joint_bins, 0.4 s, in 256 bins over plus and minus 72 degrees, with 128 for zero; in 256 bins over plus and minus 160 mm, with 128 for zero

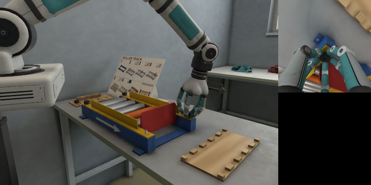R joints -4 53 81 10 55 168, 647 76 85, -15 14 -98, -98 -17 13, 27, tips 0 -20 146, 20 -6 147, 13 19 147, -12 18 148, -20 -6 147. Torso joints 732. Base. Camera 251 -632 378, 25 94 -26, 97 -26 -2

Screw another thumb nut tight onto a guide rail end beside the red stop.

128 128 128 127 128 85 58 128 123 128 133 126 128 131 131 128 125 131 128 122 126 128 128 128 128 128
